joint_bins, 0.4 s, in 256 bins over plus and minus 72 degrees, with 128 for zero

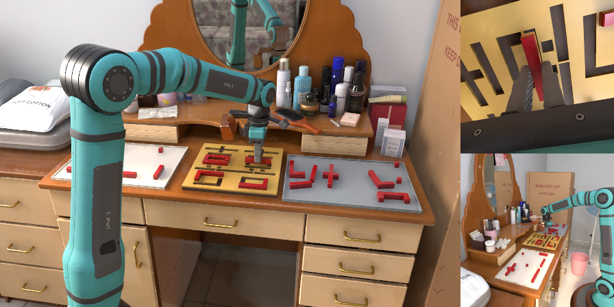R joints 33 7 107 0 66 -119, 598 -346 56, 0 0 -100, -100 6 0, 13. Camera -554 -416 696, 87 12 -48, 13 -99 -2

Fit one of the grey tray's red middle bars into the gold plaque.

128 129 129 128 127 128 0
